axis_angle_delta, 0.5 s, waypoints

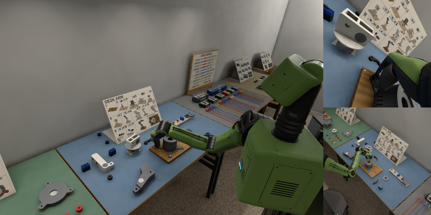R 496 -462 43, -15 -14 -98, 67 -74 0, 9, tips 15 30 124, 15 65 126, 7 44 64, -10 43 57. Base. Camera 322 517 826, 14 -88 -46, -98 -19 6

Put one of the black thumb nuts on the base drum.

position: 0.0 0.1 0.0; rotation: 0.80 0.22 0.56 0.1; gripper: 0.8; thumb: -1.7 0.2 0.0; index: 1.5 -0.2 0.0; middle: 0.0 0.0 0.5; ring: 0.0 -0.1 0.4
base: 0.0 0.0 0.0
